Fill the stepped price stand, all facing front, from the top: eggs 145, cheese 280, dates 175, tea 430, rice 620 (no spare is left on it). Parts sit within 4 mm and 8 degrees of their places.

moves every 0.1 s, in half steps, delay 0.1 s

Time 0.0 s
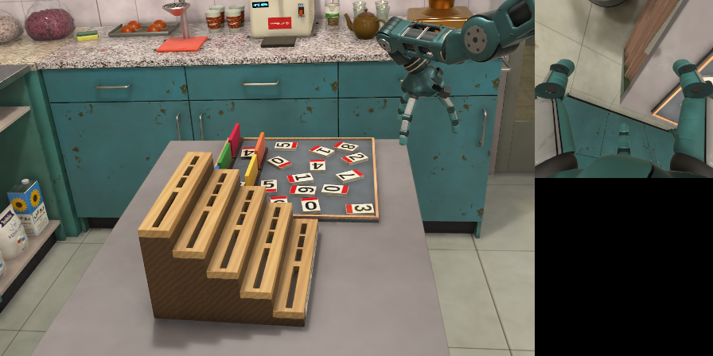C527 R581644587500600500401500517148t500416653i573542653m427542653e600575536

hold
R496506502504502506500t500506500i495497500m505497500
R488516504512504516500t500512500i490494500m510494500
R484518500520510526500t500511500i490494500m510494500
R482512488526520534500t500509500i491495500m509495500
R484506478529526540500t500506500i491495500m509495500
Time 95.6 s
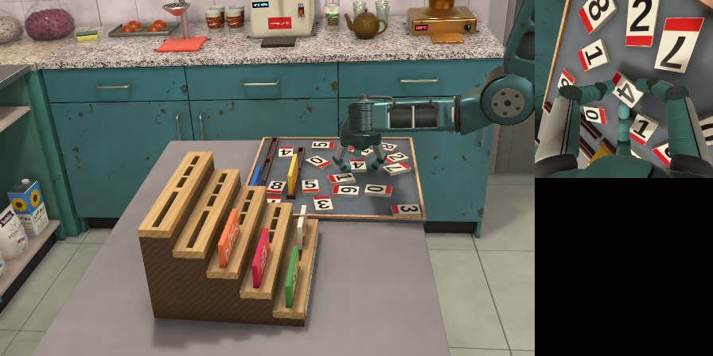C527 R540651562503589545495545411037t500476651i524514652m475514652e597591497

R500482500
R500486500
R500492500
hold
R500500500
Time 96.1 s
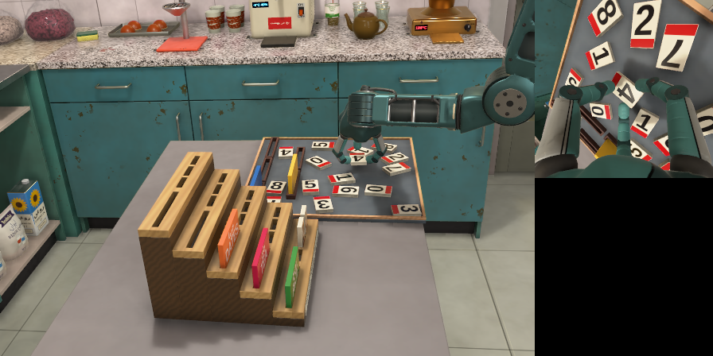C527 R540647562503589545494545411037t500476651i524514652m475514652e597592497

hold
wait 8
R514496484502500500500
R532492464504504500500
R555488439506508500500
R575486415506508500500
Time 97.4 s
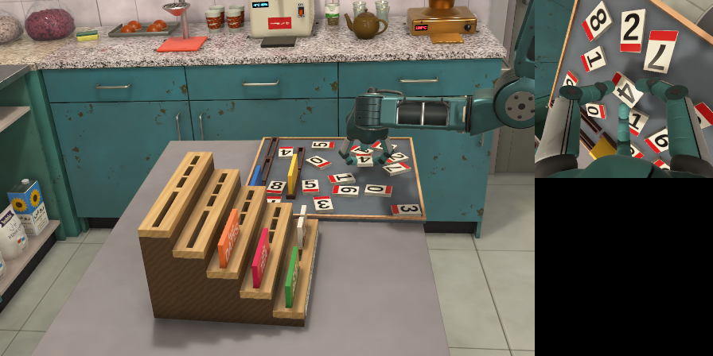C527 R545646557504588547493547412037t500476651i524514652m475514652e602592494

R589488403506508500500
R589494405504508500500
R575510419
R557526441496502498500
R530532468
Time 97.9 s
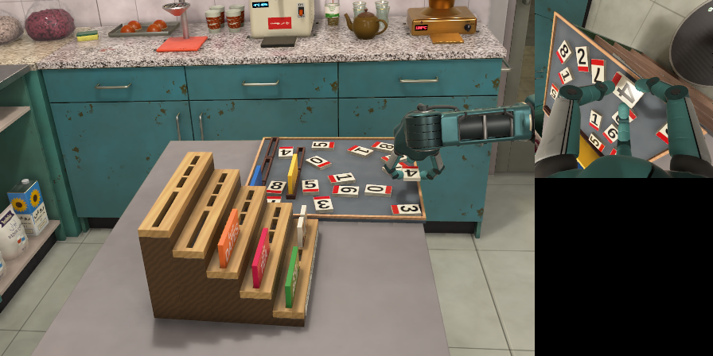C527 R567645533506586550488551415037t500476651i524514652m475514652e624592490

R510528490
R500522498
R498516498
R500512500
R500512500
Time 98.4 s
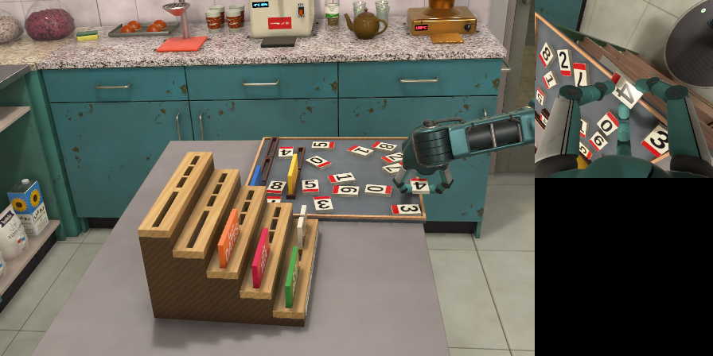C527 R569651531507587549488549414037t500476651i524514652m476514652e626592491

hold
R500502500
R500490500
R496476498498500500500
R476466484494502502500
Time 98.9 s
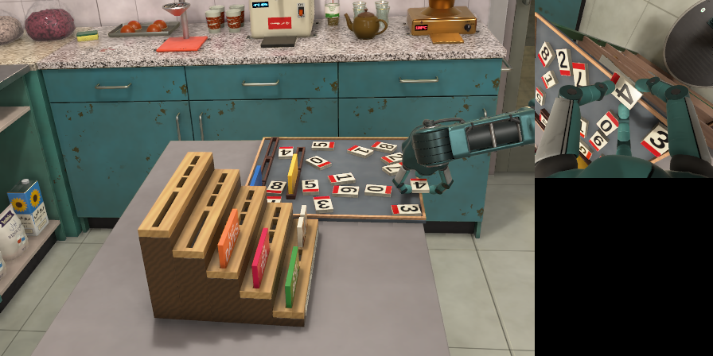C527 R569651531507587548488549414037t500476651i525514652m475514652e626592491

R452464463488502504500
R425474443478500504500
R405488429468500504500
R397496423464500506500
R399498423464500506500
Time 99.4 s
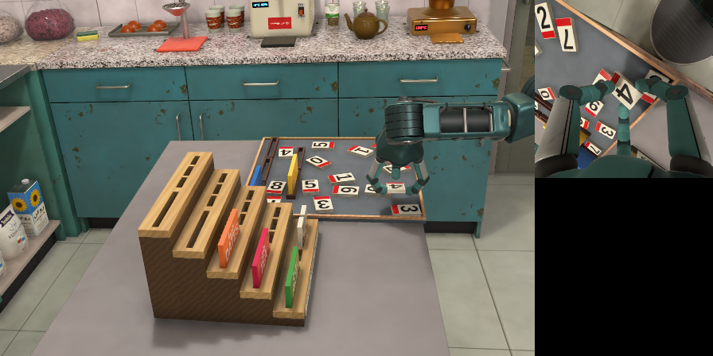C527 R551645516504595530485531406037t500476651i525514652m475514652e614593491

R403500427464498504500
R411506433466498504500
R435518457474500504500
R462528486484500504500
R484526502492500502500
